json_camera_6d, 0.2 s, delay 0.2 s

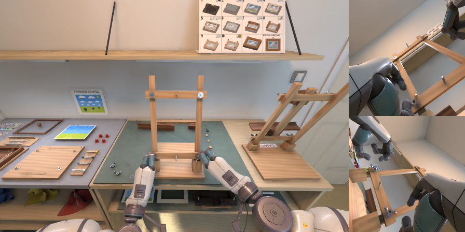R 140 174 578, -12 -14 98, -68 -71 -19, 14, tips 24 34 133, 26 83 135, 9 54 92. L -97 196 589, 1 -26 97, -10 96 26, 14, tips 24 -34 133, 26 -82 135, 8 -55 93. Base. Head 0 30. Camera 1442, 0 -87 -50
{"right": {"position": [0.140, 0.174, 0.578], "rotation": [-0.719, 0.695, 0.011, -0.684, -0.705, -0.187], "gripper": 0.014, "thumb": [0.024, 0.034, 0.133], "index": [0.026, 0.083, 0.135], "middle": [0.009, 0.054, 0.092]}, "left": {"position": [-0.097, 0.196, 0.589], "rotation": [0.995, 0.097, 0.014, -0.097, 0.961, 0.257], "gripper": 0.014, "thumb": [0.024, -0.034, 0.133], "index": [0.026, -0.082, 0.135], "middle": [0.008, -0.055, 0.093]}, "base": [0.000, 0.000, 0.000], "head": [0.001, 0.525]}

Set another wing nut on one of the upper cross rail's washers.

{"right": {"position": [0.189, 0.135, 0.609], "rotation": [-0.823, 0.526, -0.217, -0.516, -0.850, -0.103], "gripper": 0.014, "thumb": [0.024, 0.034, 0.134], "index": [0.026, 0.083, 0.135], "middle": [0.009, 0.054, 0.092]}, "left": {"position": [-0.097, 0.196, 0.590], "rotation": [0.995, 0.097, 0.015, -0.097, 0.962, 0.257], "gripper": 0.014, "thumb": [0.024, -0.034, 0.133], "index": [0.026, -0.082, 0.135], "middle": [0.008, -0.055, 0.093]}, "base": [0.000, 0.000, 0.000], "head": [0.001, 0.525]}
